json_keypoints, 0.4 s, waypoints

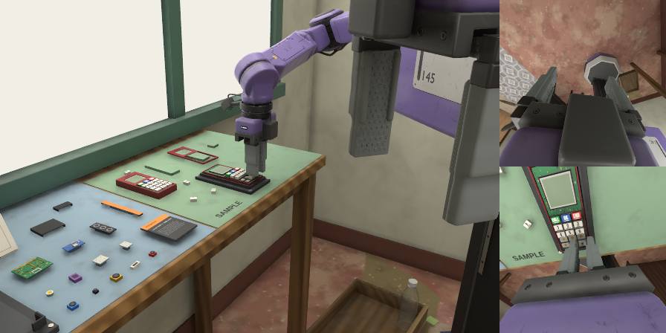R 341 -332 38, 0 0 -100, -76 -65 0, 18. L 462 362 325, 0 0 -100, 0 -100 0, 94. Base. Camera 640 590 432, -27 -89 -37, -96 29 1
{"right": {"points": [341.8, -331.7, 157.9, 355.9, -319.7, 37.8, 326.8, -344.3, 37.9]}, "left": {"points": [462.4, 361.6, 445.4, 462.5, 304.6, 325.4, 462.5, 418.6, 325.4]}, "base": [0.0, 0.0, 0.000]}

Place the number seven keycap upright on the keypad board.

{"right": {"points": [367.8, -345.2, 187.8, 380.0, -330.9, 67.8, 355.0, -359.8, 67.9]}, "left": {"points": [462.4, 361.6, 445.4, 462.4, 304.6, 325.4, 462.4, 418.6, 325.4]}}
